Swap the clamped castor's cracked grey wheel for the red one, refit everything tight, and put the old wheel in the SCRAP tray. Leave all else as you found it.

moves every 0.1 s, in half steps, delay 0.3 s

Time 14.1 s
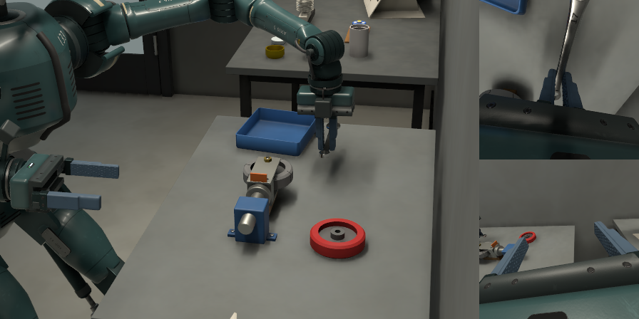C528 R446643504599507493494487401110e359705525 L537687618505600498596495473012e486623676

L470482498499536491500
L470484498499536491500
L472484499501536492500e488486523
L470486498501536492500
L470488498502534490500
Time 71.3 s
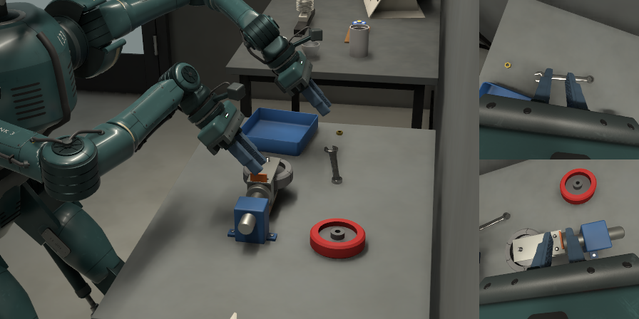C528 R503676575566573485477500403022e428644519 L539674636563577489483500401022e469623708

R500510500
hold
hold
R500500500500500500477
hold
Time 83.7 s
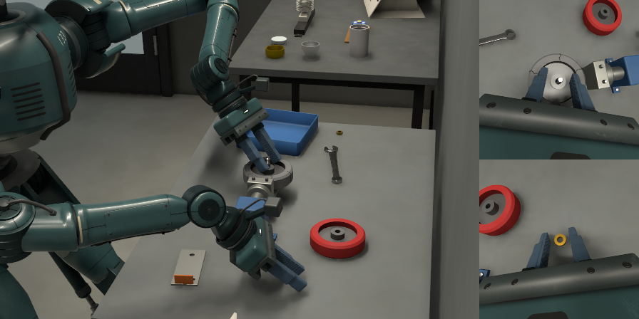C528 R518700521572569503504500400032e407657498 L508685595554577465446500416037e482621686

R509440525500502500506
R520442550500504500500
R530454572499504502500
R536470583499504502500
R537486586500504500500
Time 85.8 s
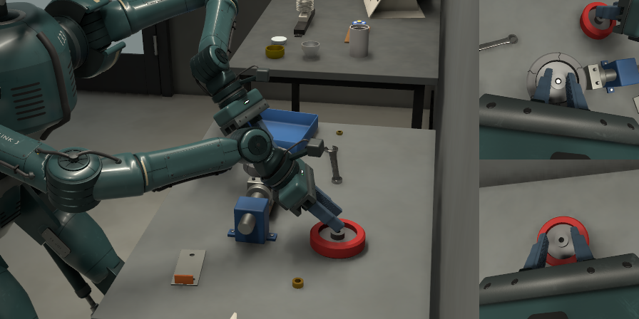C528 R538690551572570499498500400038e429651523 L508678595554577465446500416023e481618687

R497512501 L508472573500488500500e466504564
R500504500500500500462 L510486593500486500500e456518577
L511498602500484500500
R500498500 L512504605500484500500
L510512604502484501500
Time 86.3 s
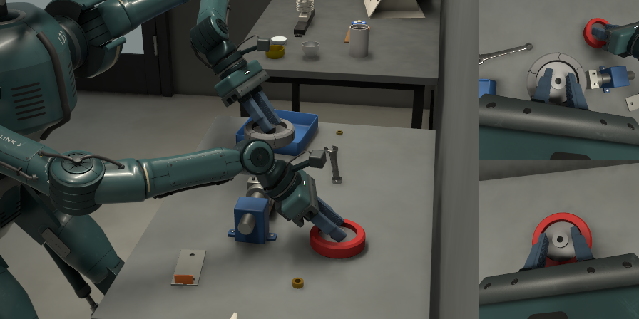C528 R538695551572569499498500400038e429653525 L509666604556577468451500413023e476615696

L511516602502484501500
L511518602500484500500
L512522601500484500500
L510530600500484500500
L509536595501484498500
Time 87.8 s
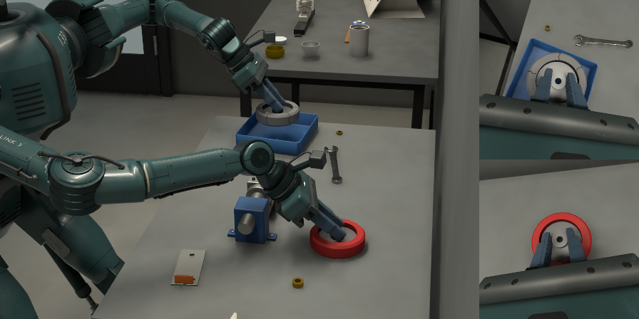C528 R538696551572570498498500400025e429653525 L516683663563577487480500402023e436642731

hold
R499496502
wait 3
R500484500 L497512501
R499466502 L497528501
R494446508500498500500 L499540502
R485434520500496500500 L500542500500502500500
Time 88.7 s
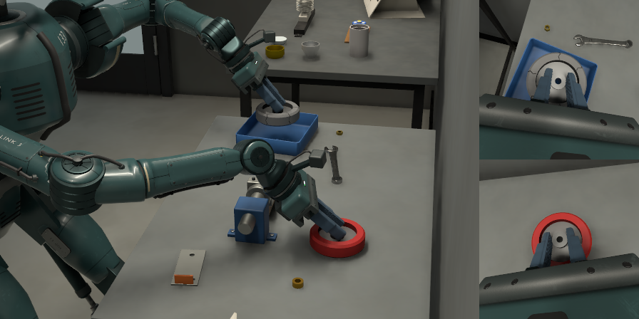C528 R538695551572570498498500400025e429653525 L516683663563577487480500402023e437642731

R473428538500492500500 L497534501e505488498
R462430558500490500500 L497524501
R454438572500488500500 L498516499
R448448580499486502500e501474494 L500512500
R445460583499484502500e500478496
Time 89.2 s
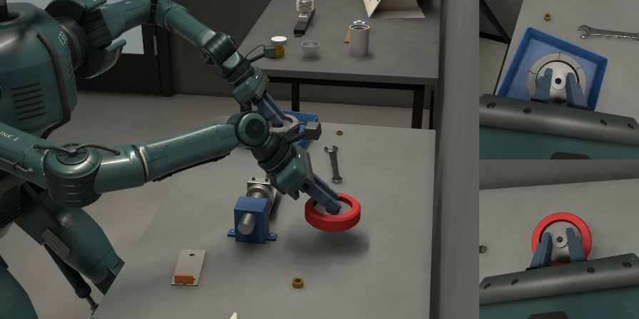C528 R535681555572570501501499400025e428647521 L516693663563577487479500402023e437640731

R443466587500482500500e502486501 L497504501
R443476589502484501500e504490506
R443482589502484501500
R447496584500484500500
R453508574501486498500
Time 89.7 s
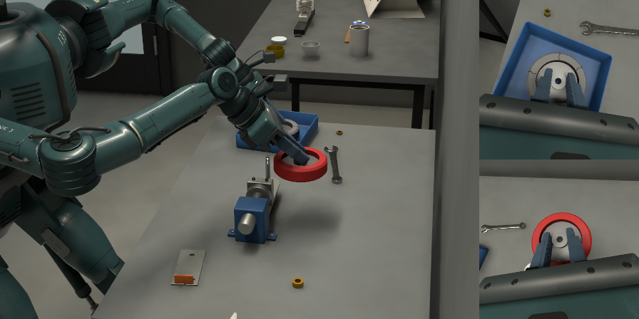C528 R521669576571570510515499401025e429641520 L516695663563576486479500402023e438640730

R469516548501492498500
R486516522500496500500
R497510507500498500500
R499504502
hold
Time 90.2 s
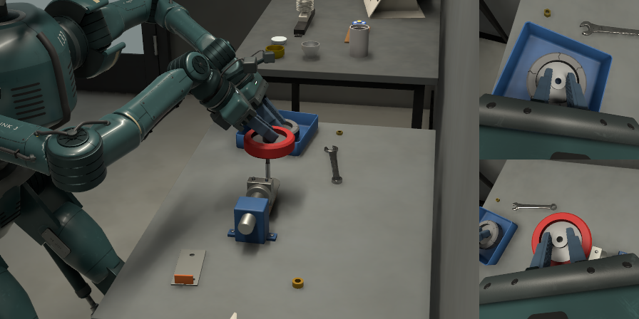C528 R509668596569569519527499404025e430642523 L516695663564576486479500402023e438640730

hold
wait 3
R501500498
hold
R500500500
hold
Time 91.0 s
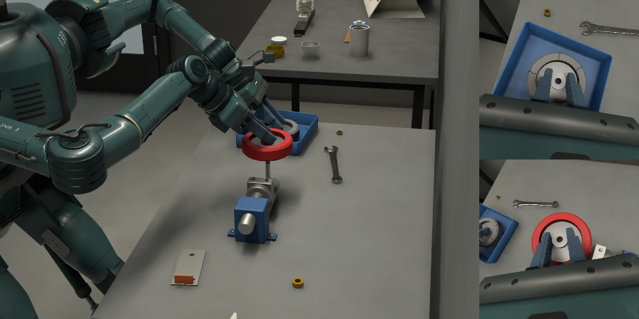C528 R508670597569570519527499404025e430643523 L516695663563576486479500402023e438640730

hold
R501508503 L499500502500500500500e503492499
R501516503 L499498502500500500514
R499518502
R498516499
R498514499
R500514500
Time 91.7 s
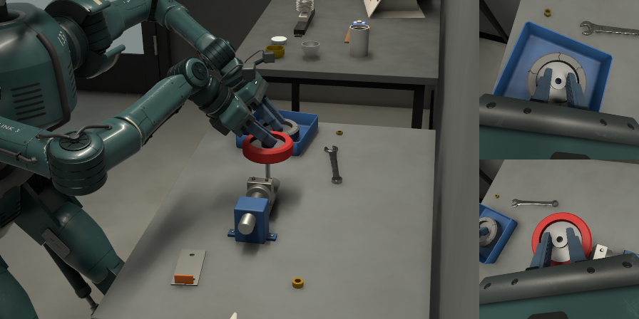C528 R508672597569570519527499404025e430644524 L516695663563576486479500402028e438639731

hold
L500496500
L500480500
L503464499500500500485
L519454502500492504500
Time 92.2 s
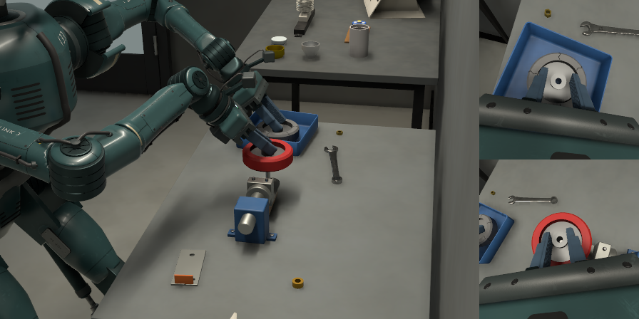C528 R508676597569570519527499404025e430646524 L516695663563576486479500402037e438639731

L538454503500484511500
L559468505500476515500
L571484506499470517500
L576500506498468519500
L577512507501466518500
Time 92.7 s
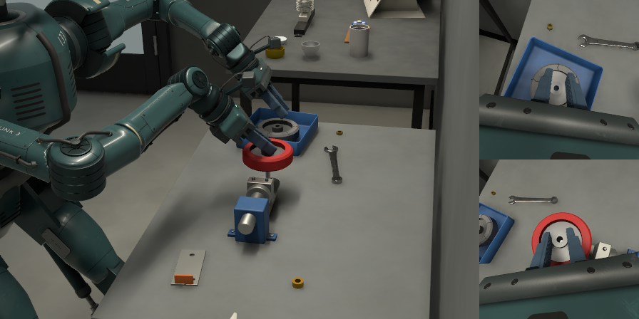C528 R508676597569570519527499404025e430646524 L520686663561578490485499401022e441638729

L573528507503468514500e573470442
L562538507502472512500
L542534505501482507500
L516530503501492503500
L504516502
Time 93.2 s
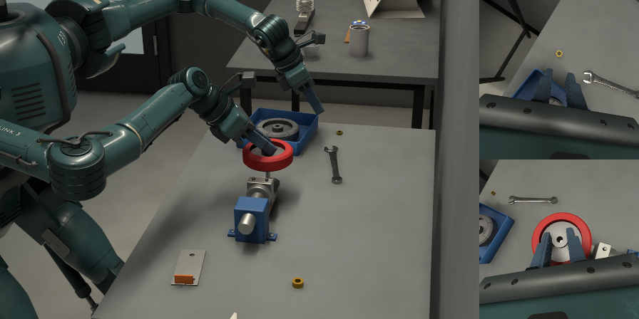C528 R508676597569570519527499404025e430646524 L539687665548587506514499401022e462630716

hold
L500500500500500500500
hold
R500502500
R500520500 L502502501502502505500
R500538500 L506504502502506512500
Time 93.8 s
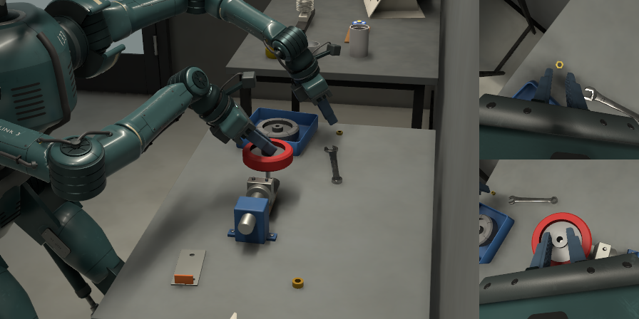C528 R508676597569570519527499404025e430646524 L545693665544589510523500403022e467629711

R498544499 L508506501500512522500
R498536499 L510508502499516528500
R500526500 L510508502500518530500
R500518500 L512510503500520530500
R499508502 L512508503498520530500
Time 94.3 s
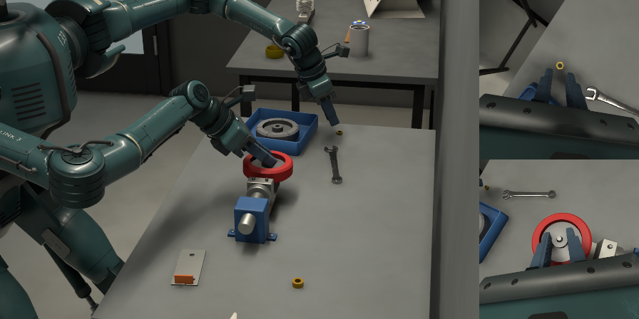C528 R508683597569569519527499404025e429650524 L546694666534594508517502401022e469628709

L510508502496520529500
L509508499493518525500
L508510501496514520500
L506516502499508513500
L502522501499504506500
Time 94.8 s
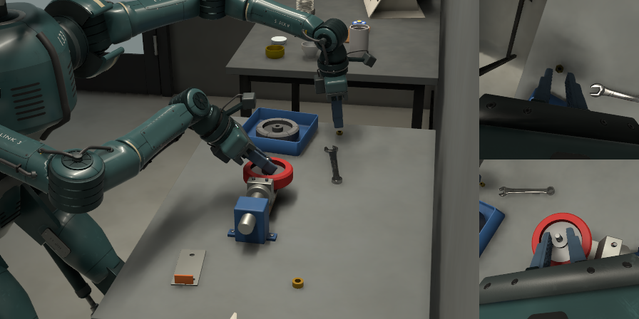C528 R508686597570569519527499404025e429652524 L549696666508600502498503400022e477628698

L502524501
L502522501
hold
L500504500
hold
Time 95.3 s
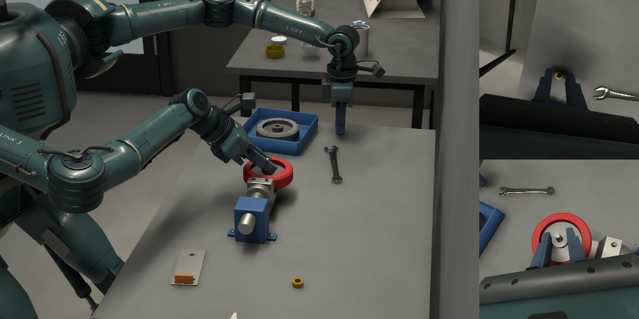C528 R508686597570569519527499404025e429652524 L550701666500600500492500400022e481631692

L500500500500500500478
hold
hold
hold
hold
hold
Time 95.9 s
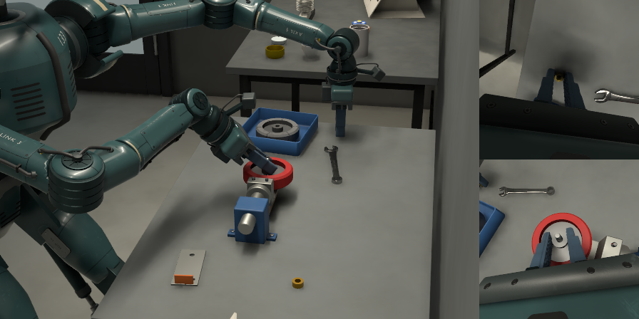C528 R508686597570569519527499404025e429652524 L550702666500600500492500400013e481632691

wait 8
L499502502
hold
hold
hold
R499502502 L500488500
R501500503500500500513 L500470500
L499450493497504497500
L496440483492512494500
L492442473487518490500e478474532
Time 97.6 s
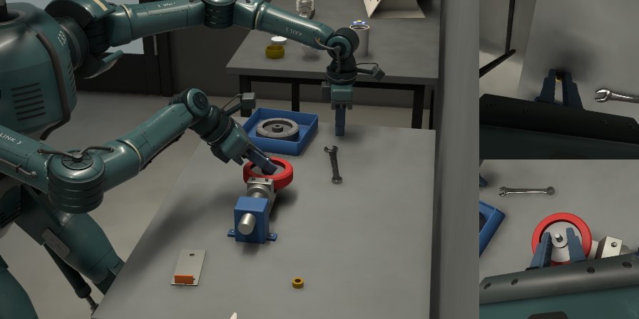C528 R508686597570569519527499404025e429652524 L550702667500600500492500400012e481632692

L489450465485524485500
L485462463486526483500
R501498498 L486470461486526483500
R501484498 L488474462486526483500
R500468500 L488476462486526481500
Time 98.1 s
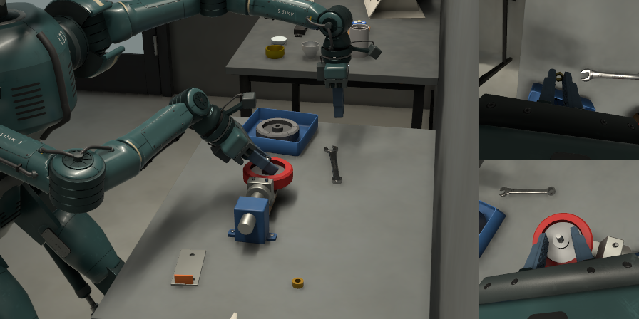C528 R508686597570569519527499404038e429652524 L548688661507599492479494402012e477626698

R500458500 L488478462487526479500
R499456497500500500494 L488480462487526479500
R500456480500502500500 L485482463489524480500
R502460455500504500500 L485484463490524478500
R503474427500506500500 L486484461490524476500
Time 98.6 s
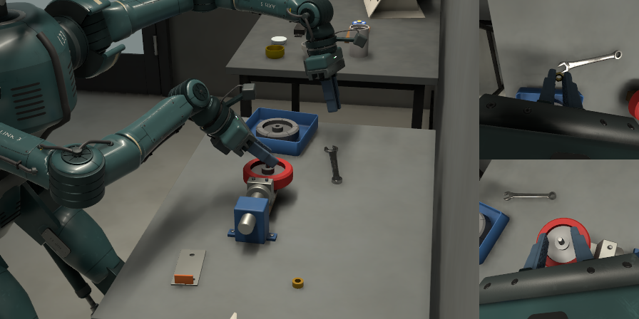C528 R508680597570569519527499404038e429649524 L545680651521595477455488412012e471626707

R502486408499508502500e470486444 L488486462490524476500
R502498399499510502500e464490441 L487486464490522476500
R503504397502510501500 L488488467492520477500
R504510398502510501500 L489492474494516482500
R504512398500508500500 L493496482497510488500
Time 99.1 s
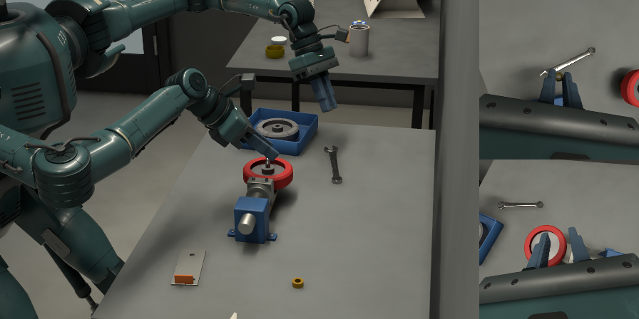C528 R509672583570569516523499403032e425644515 L541676641533586462434492425012e466628712

R504516398500508500500 L497498492499506493500
R504520398499510502500 L499498497499502497500
R506524398499510502500
R507528403500510500500
R507534403500510500500
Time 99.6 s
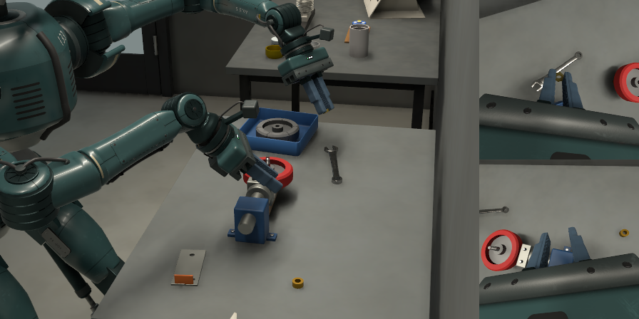C528 R510674555571569511515500401032e414646501 L539674635540579454424500435012e464630714

R509538408501508498500
R510544421501508498500e479510487
R510544441500506500500
R508534466
R505522487
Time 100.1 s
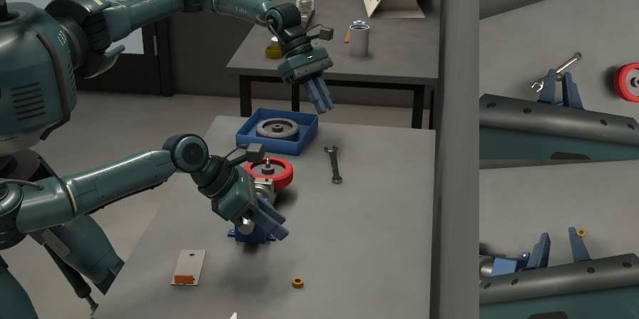C528 R511682529572570505506500400032e405649494 L539674635540579453424500435012e464630714

R503510497 L500500500
hold
hold
hold
hold
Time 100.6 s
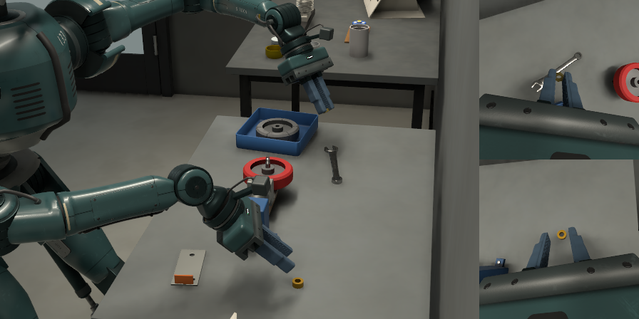C528 R513690520572570503504500400032e403651493 L539674635540579454424500435012e464630714

R510506502
R521514502498502499500
R523522501
R519526502
R511526500 L500500500
R504526500
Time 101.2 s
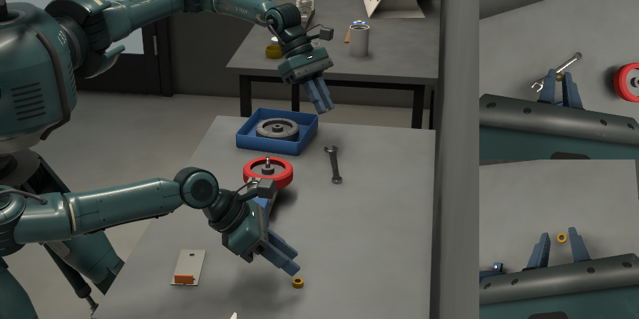C528 R516692521572570502503499400032e405652495 L539674635540579454424500435012e464630714

R502522501
R501518503
R500510500
hold
hold
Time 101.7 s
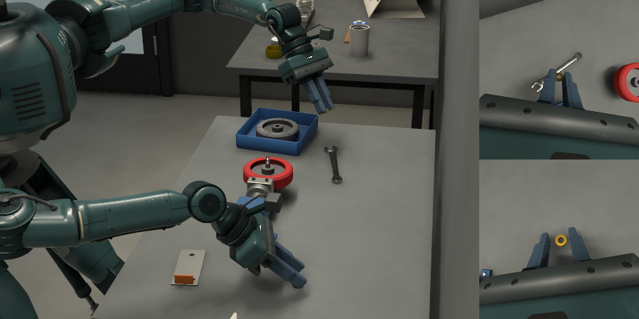C528 R518699521572569502503499400032e407655497 L539674635540579454424500435012e464630714

R500500500500500500468
hold
hold
hold
hold
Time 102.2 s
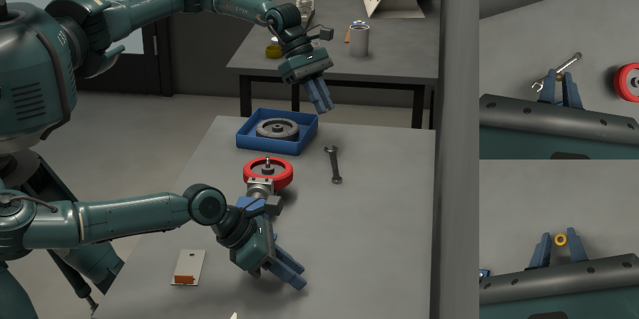C528 R518699521572569502503499400023e407655498 L539674635540579454424500435012e464630714

hold
R500484500
R499468502
R498450510
R497442523
R496438546500496500500
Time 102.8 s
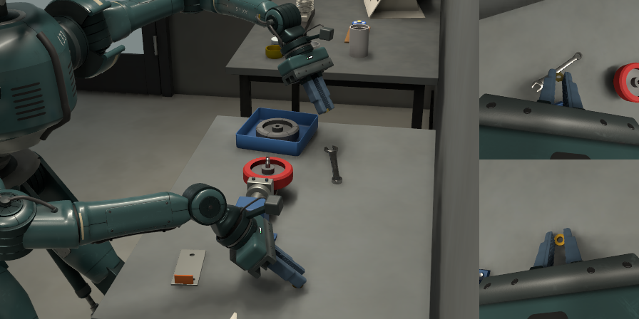C528 R518699521572569502503499400017e407655497 L539674635540579454424500435012e464630714

R493440569500492500500
R490450585499492502500
R488460590499492502500
R488468595500492500500e526480520
R487472597500490500500e530484526
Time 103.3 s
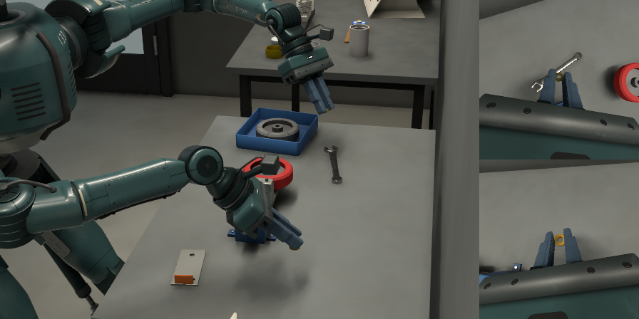C528 R517684530572569504506499400017e409649497 L539674635540579454424500435012e464630714

R486478599500490500500e532490531
R488482599500490500500
R488486599500490500500
R486490600502490501500
R486492600500490500500
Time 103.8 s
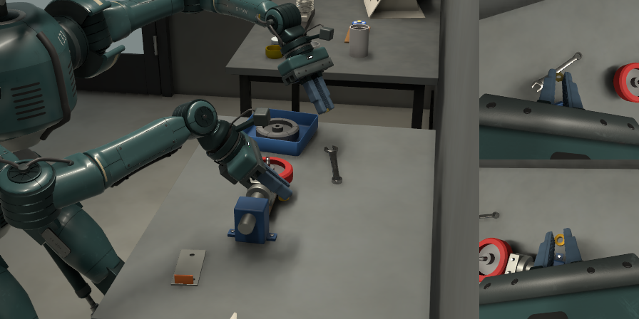C528 R514675556571570509514499401017e417645504 L539674635540579454424500435012e464630714

R488494599501490498500
R488500595501492498500
R488506584500492500500
R490510563500494500500
R495510537
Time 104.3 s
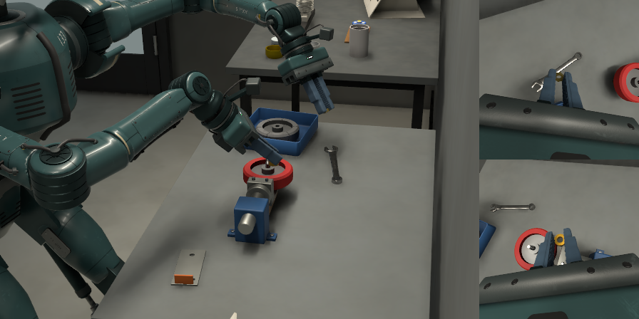C528 R510672583570570516523499403017e426644515 L539674635540579454424500435012e464630714

R498508514
hold
R500500500
hold
R500500500500498500500
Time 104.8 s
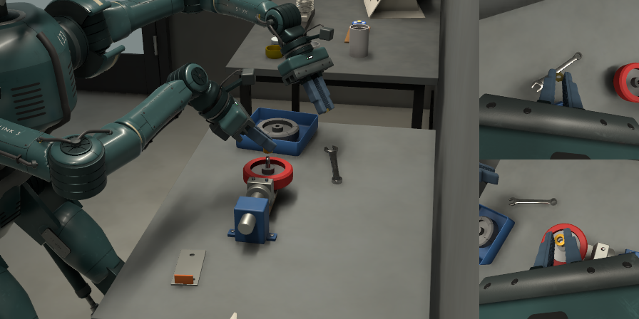C528 R508674597570569518526499404017e430646524 L539674635540579454424500435012e464630714

R500508500
R499516497
R499520497
R500516500
R500510500
hold
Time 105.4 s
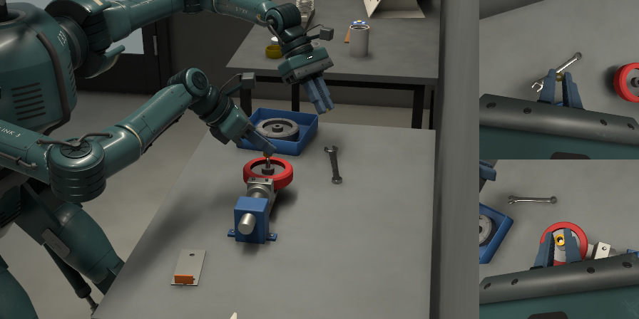C528 R508677597569569519527499404017e430647524 L539674635540579454424500435012e464630714

hold
hold
R499510502
R499518502
R500520500
R501514498
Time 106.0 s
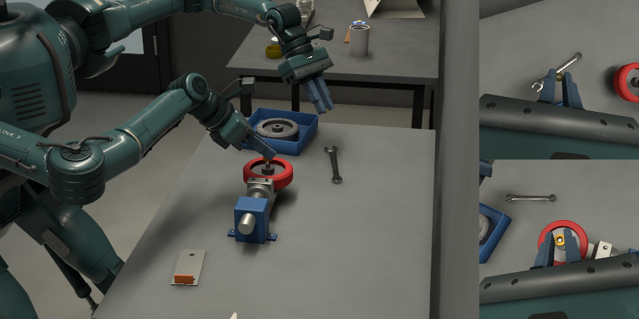C528 R508679597570569519527499404017e429648523 L539674635540579454424500435012e464630714

R500512500
R500512500
hold
hold
hold
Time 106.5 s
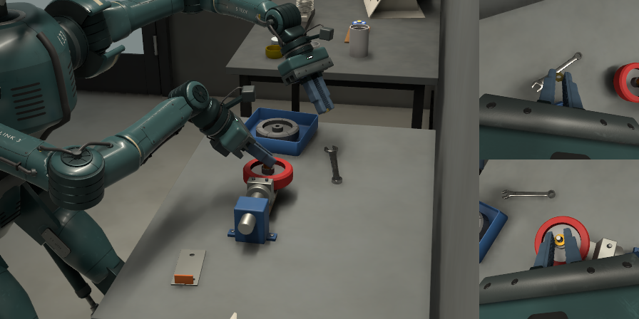C528 R508683597570569519527499404017e429650524 L539674635540579454424500435012e464630714

R500502500
R500500500500500500515
R500498500
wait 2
R500498500
R500488500
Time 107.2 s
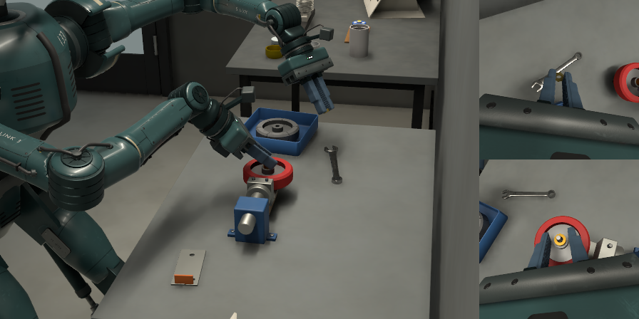C528 R508683597570569519527499404032e429651524 L539674635540579454424500435012e464630714

R500478500e503478497
R500470500e503476497
R499466497500500500490
R487464479499502502500
R473464456499506502500
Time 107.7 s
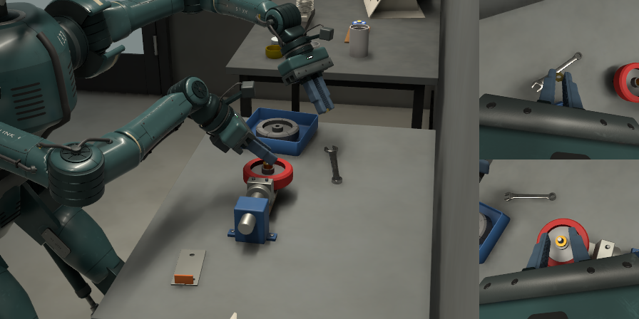C528 R508680597570569519527499404032e429649523 L539674635540579453424500435012e464630714

R458474430501510503500
R447486415501512503500
R442498406500514504500
R441506403500514504500
R441510403500514504500e434500431
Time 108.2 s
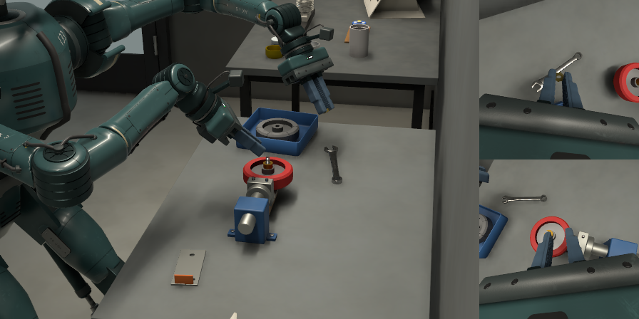C528 R501671586570570516522500403022e426644516 L539674635540579453424500435012e464630714

R441514403498514504500e427500432
R443518404498514504500e421502436
R443522404501514503500
R445524405501514503500
R444528407499514502500
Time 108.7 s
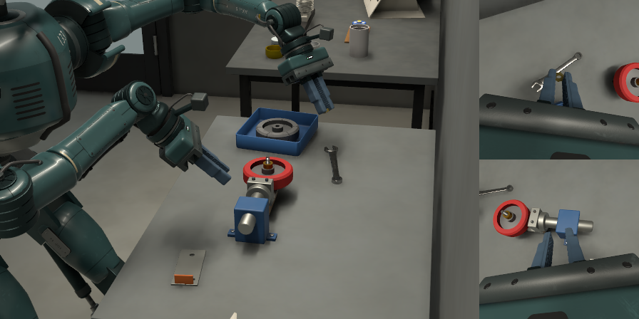C528 R485673560569572507510500400022e409645496 L539674635540579453424500435012e464630714

R446532407499514502500
R450538409499514502500e404500470
R460544420499512502500e419502481
R470548437499508502500e436504488
R484540461500506500500
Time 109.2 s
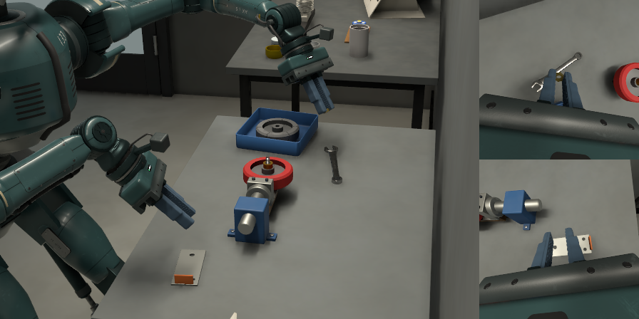C528 R471680535569573498497500400022e384647483 L539674635540579453424500435012e464630714

R495526481
R501514494
hold
hold
hold
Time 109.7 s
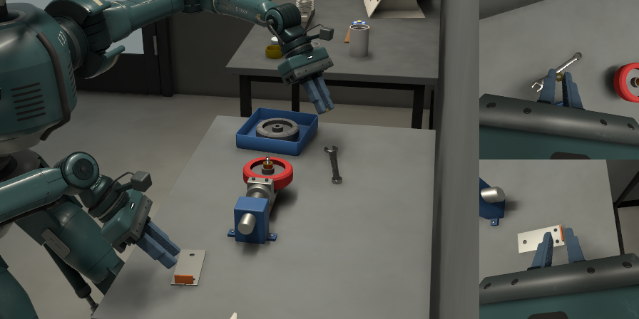C528 R465690523568573494491500400022e369648479 L539674635540579454424500435012e464630714

hold
R511506500
R522514499
R524522499
R520524500499502502500
R512524498
R504524500498500499500
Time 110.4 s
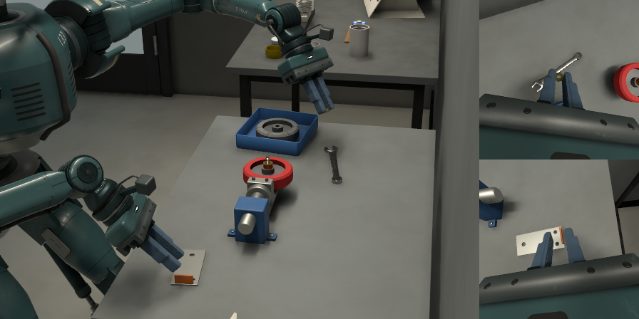C528 R468692523568573494491500400022e371649480 L539674635540579454424500435012e464630714

R500522500
R500518500
hold
R500504500
hold
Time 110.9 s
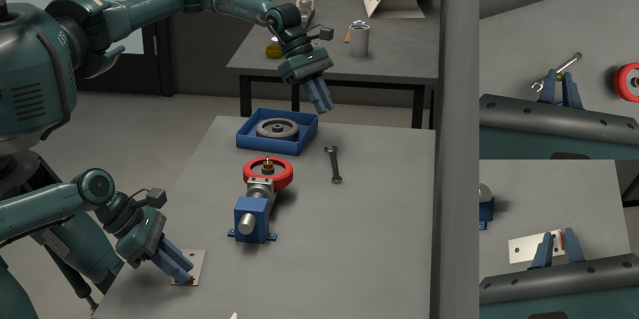C528 R471698522568573493490499400022e374653481 L539674635540579454424500435012e464630714

R500500500500500500478
hold
hold
hold
hold
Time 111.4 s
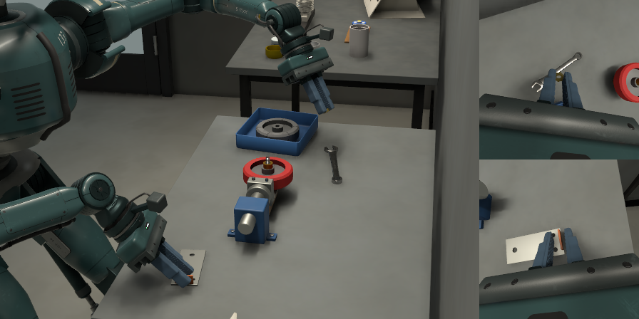C528 R471699523568573493490499400015e374653481 L539674635540579454424500435012e464630714

hold
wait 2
R500484500
R501468503
R504454506500500500500
R506446511e516474498
